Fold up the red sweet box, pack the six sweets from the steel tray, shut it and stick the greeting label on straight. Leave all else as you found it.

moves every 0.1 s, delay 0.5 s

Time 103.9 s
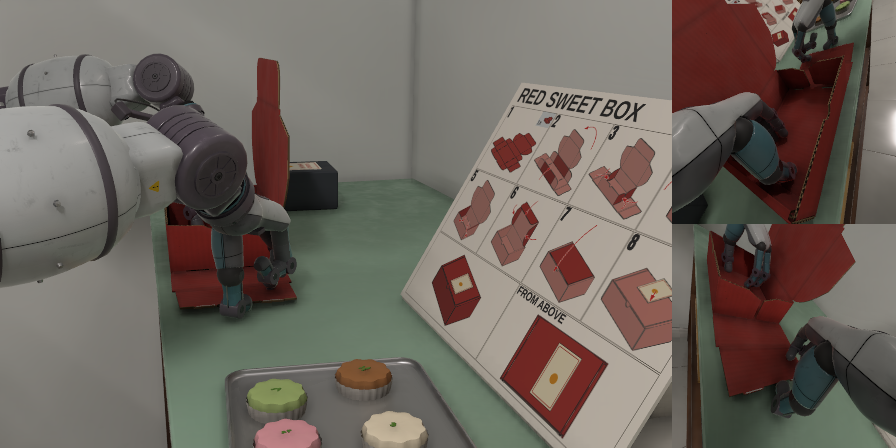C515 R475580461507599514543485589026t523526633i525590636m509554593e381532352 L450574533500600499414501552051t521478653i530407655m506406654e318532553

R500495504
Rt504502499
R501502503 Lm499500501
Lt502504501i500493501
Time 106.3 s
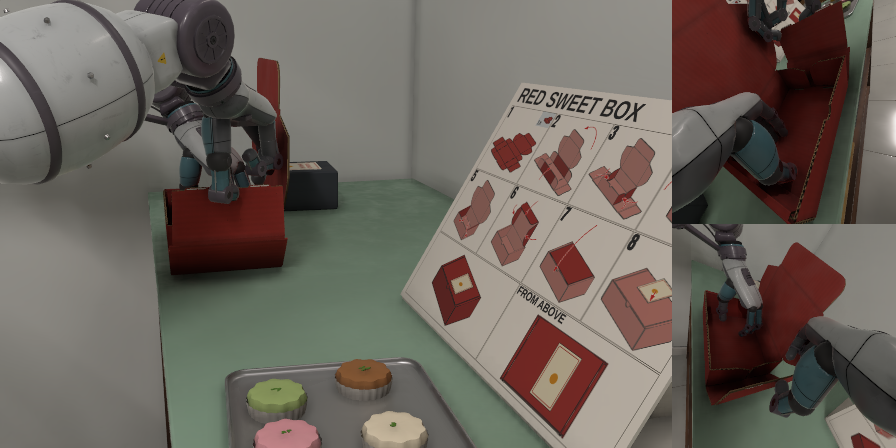C515 R469550483506599514543485589026t525526633i525590636m509554593e390528364 L451574533501600499414501551053t522479653i530405655m506406654e318532553

R496506523 Li500498501
R500503507 Lt501503501
R504498489t500499499
R508492474
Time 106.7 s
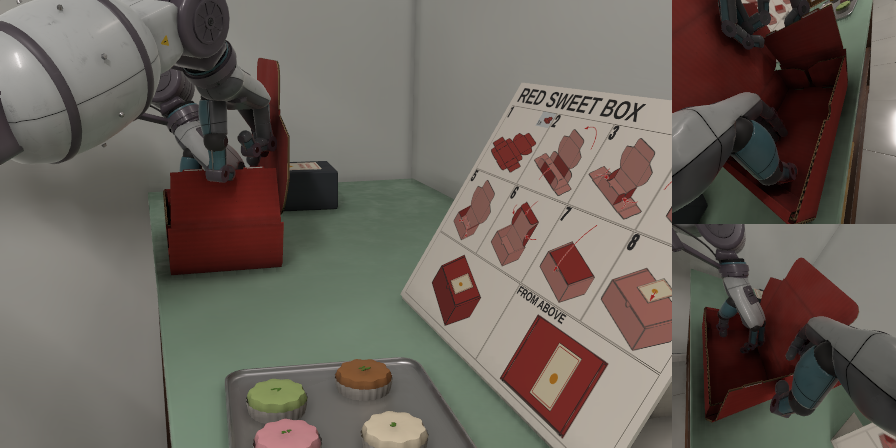C515 R466546496506599514543485589026t524526634i525590636m509554593e392527374 L451574533500600500414501551053t521479653i530405655m506406654e318532553

R511490465 Lt501503500
R512488460
R512489460 Li500498500
R508493475t500501501
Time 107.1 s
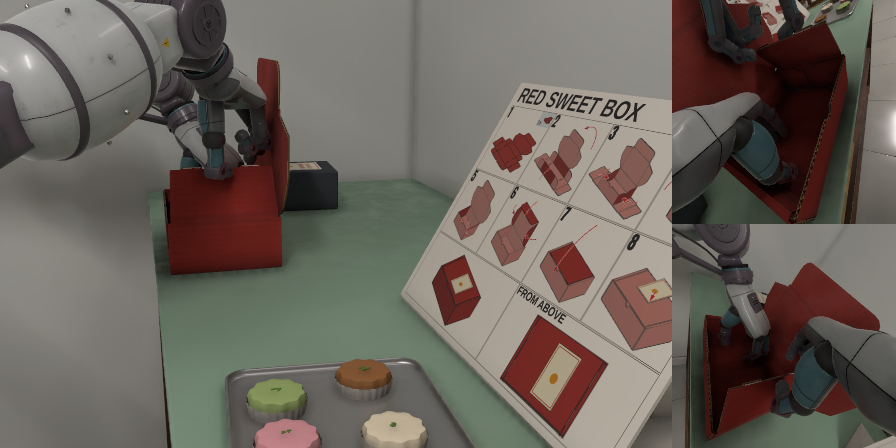C515 R464547502507599514543485589026t524526633i525590636m509554593e392527380 L451574533500600499414501551053t522478654i530405655m506406654e318532553

hold
Li500499500
R502502502
hold
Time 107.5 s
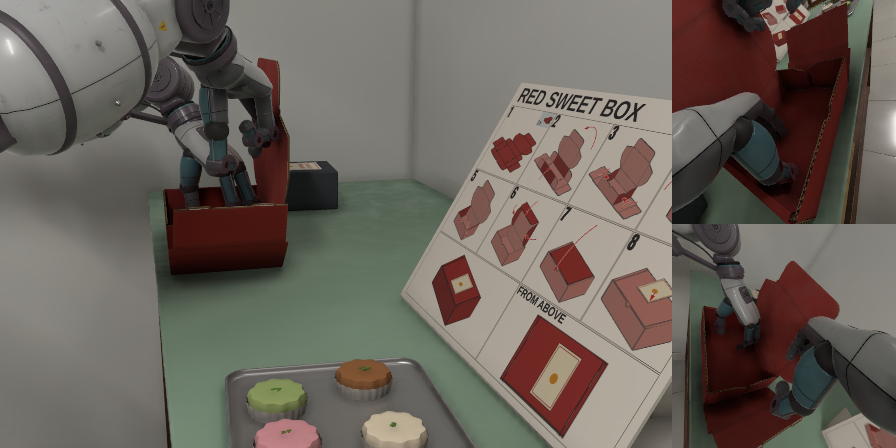C515 R468541486507599514543484589027t524525633i525590636m509554593e393526369 L451574533501600499414501551053t521479653i530405655m506406654e318532553

Rt500497504i499505506m500500505 Lt501502500
Rt500488514i500517516m499503524
Rt502473519i502530517m497529550 Li499500501
Rt499469513i504527510m497566552 Lt501501501
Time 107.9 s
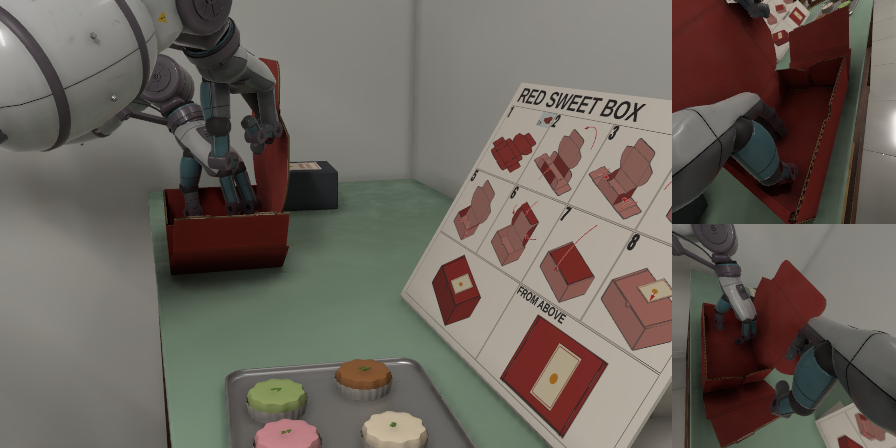C515 R469540482507599514543484589026t524526633i525590636m509554593e393525364 L451574533500600499414501551053t521479653i530405654m506406654e318532553

Rt499475503i505519501m497561532 Lm499500501
Rt497487499m500538509
Rm501520499
Rm502519498
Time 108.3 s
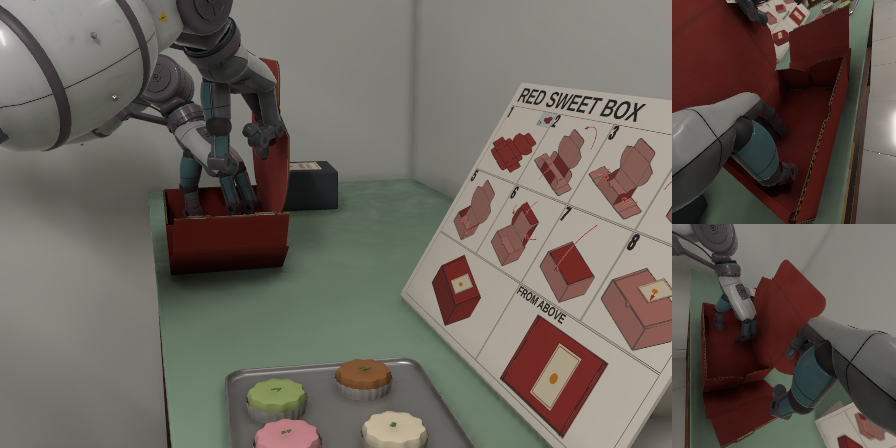C515 R469540482507599514543485589042t524517644i524604649m508555611e393525364 L451574533501600499414501551053t521479653i530405654m506406654e318532553

Rm501517498 Lm501500500
R501502498t500506501i500494501m500500501 Lt502500501
R499501480496499502500t500509501i500490501m499487501
R498501460491499504500t500511501i500489501m499483501 Lt502500500
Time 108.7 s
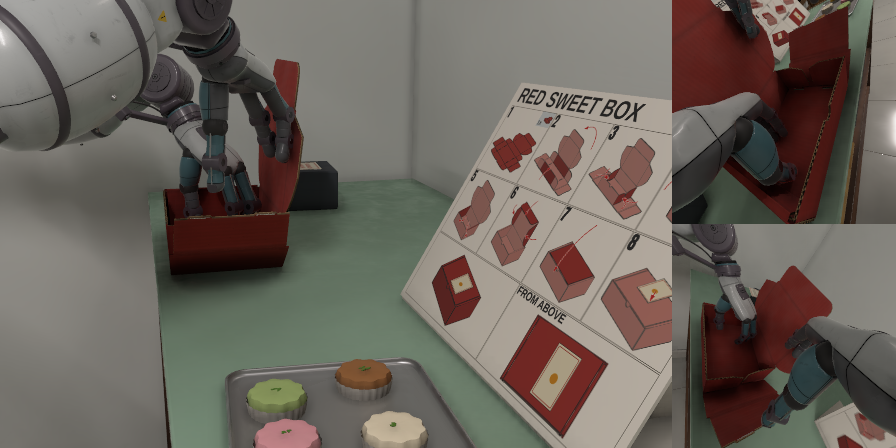C515 R469540482507599514543485589118t522487652i529629653m505620655e393525364 L451574533501600499414501551053t521479653i529406655m505406655e318532553

R497501449490499505500t499510500i500490500m499489500 Li500501500
R496502449490498506500t499510500i500490500m500491500
R496502456490498506500t500510500i500490500m500491500 Li500501499m499499499
R497501466492499504500t500511500i500490500m500490500
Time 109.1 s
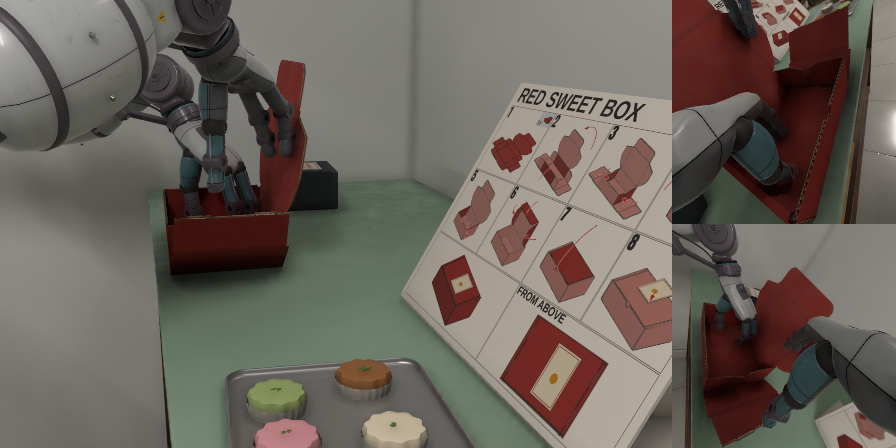C515 R469540480506599513543485589118t522490653i529625654m507633654e393525364 L451574533501600499414501551052t521478654i530405655m506406655e318532553

R499502481495499503500t500511500i500490500m500490500
R501502493t500510500i500489500m500489500 Li500502500
Rt500510500i500489500m500489500 Lt501497500i500501501
Rt500509500i501495500m500489500 Lt500494499i500503500m500501500
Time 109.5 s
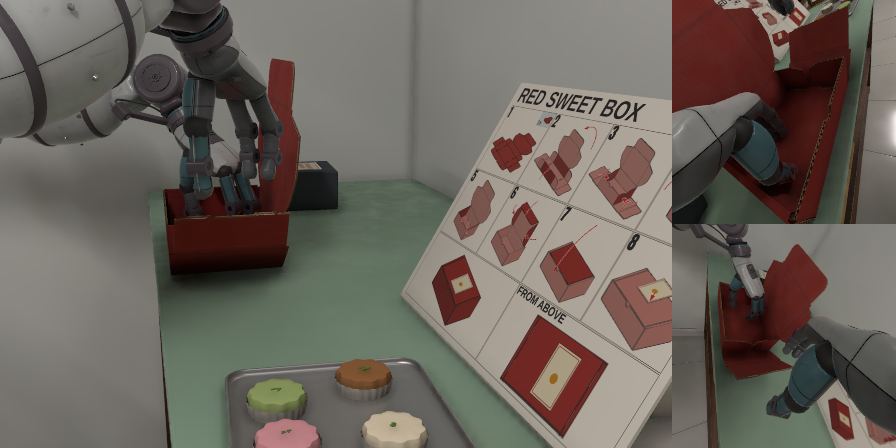C515 R467540459500600499541500591089t521504653i529611654m506616654e393520351 L451574533501600499414501551053t521479653i530405655m506406655e318532553

R501502501t500502500i501496500m500495500 Lt500492499i500505500m500502500
Rt500502500m500495500 Li500505500
Rt500500499i500499500m500499500
Rt501508499i499495499m500497499 Li500505500
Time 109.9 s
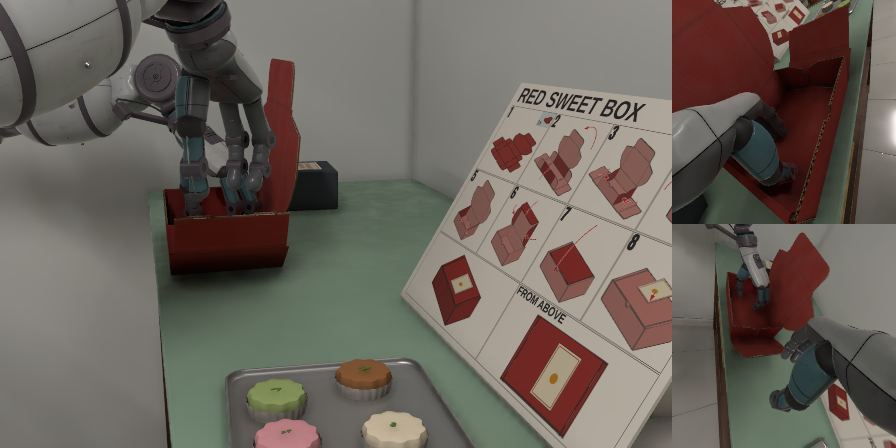C515 R466540451497600494540507591063t521517653i529597654m506602654e394517345 L451574533500600500414500551053t521479653i530405654m505405654e319532553

Rt500501500i500499500m500498500 Lt500494500i500504500
Rt500503500i500497500m500498500
Rt499498501i500502501m500500501 Lt500495500
R502505501 Lt500496500i500503500
R502514502498499501500t500499500 Lm500499501
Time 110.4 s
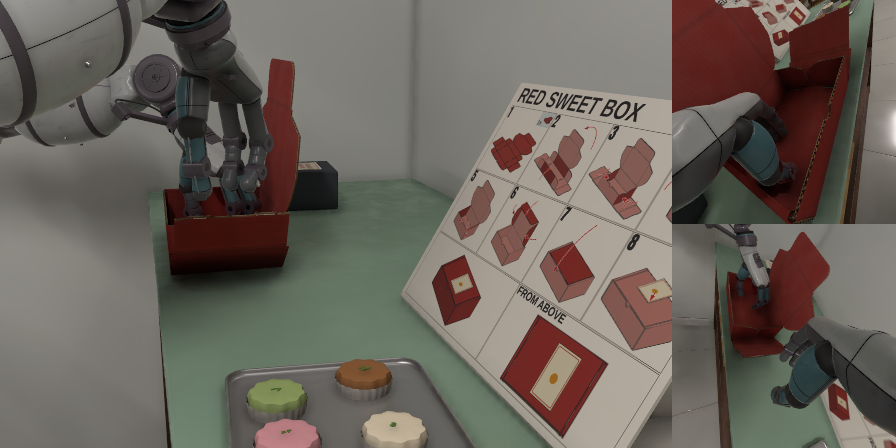C515 R465540451497600494540507591049t521523653i530592654m506593654e394517345 L451574533500600499414501551052t521478653i530404654m505407654e318532553

R502524503496497502500 Lt500497500
R502529506496495502500
R502529510497493501500 Li500502500
R499520520499489500500 Lt500498500
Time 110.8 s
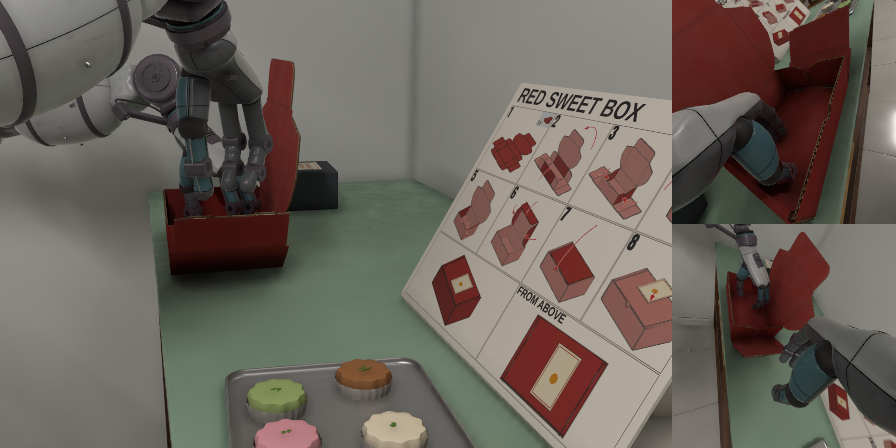C515 R466540451497600494540507591045t521525653i530590655m506591655e394517345 L451574533500600500414500551052t521478653i530404654m505407654e318532553

R497510528502485500500
R498503530504484500500m500501500
R498504527505483500500
R499503523507483499500m500502500
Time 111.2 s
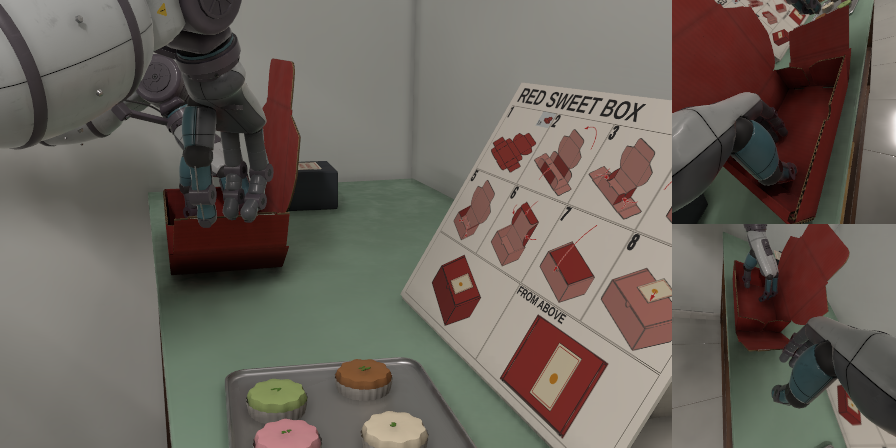C515 R466550452495599489535512593046t521525653i530591655m506592655e394518347 L451574533500600500414500551052t521478653i530404654m505407654e318532553

R500501521508483500500m500502500
R501496524508484501500
R499493530508485501500
R496496534507488501500
